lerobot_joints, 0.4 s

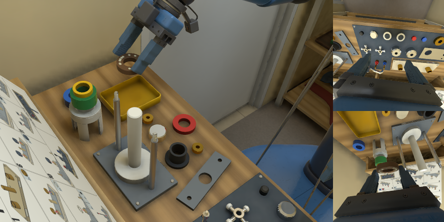R joints 6 8 106 9 -69 -11, 626 -237 201, 71 7 -70, -10 99 0, 57. L joints 1 0 123 0 -107 -1, 467 221 185, 28 0 -96, 0 100 0, 94. Torso joints 757. Base. Camera 916 297 703, -41 -54 -73, -84 54 6
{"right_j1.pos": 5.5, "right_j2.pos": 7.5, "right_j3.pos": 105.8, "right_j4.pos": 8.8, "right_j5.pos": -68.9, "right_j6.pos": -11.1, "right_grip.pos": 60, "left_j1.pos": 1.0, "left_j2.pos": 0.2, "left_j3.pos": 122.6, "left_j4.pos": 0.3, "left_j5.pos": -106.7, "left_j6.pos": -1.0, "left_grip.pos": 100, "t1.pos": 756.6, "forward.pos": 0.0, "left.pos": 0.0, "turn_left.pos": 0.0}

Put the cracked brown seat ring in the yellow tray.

{"right_j1.pos": 13.5, "right_j2.pos": 2.9, "right_j3.pos": 96.7, "right_j4.pos": 16.1, "right_j5.pos": -57.2, "right_j6.pos": -22.7, "right_grip.pos": 49, "left_j1.pos": 1.0, "left_j2.pos": 0.2, "left_j3.pos": 122.5, "left_j4.pos": 0.3, "left_j5.pos": -106.7, "left_j6.pos": -1.0, "left_grip.pos": 100, "t1.pos": 756.6, "forward.pos": 0.0, "left.pos": 0.0, "turn_left.pos": 0.0}
